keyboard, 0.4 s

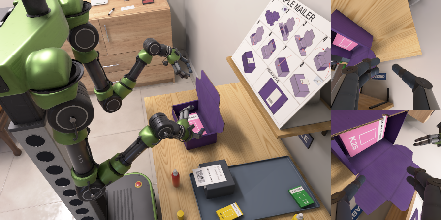R 72 787 766, 48 33 81, -44 -71 55, 91, tips 0 -55 146, 12 53 147, -12 53 147. L 61 773 1097, 62 70 -36, 50 0 87, 26, tips 0 22 145, 12 -21 147, -12 -21 146. Base. Camera 945, -5 68 73, 100 8 0

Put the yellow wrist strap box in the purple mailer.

R> d12 r3 s44 i19 e21 j7
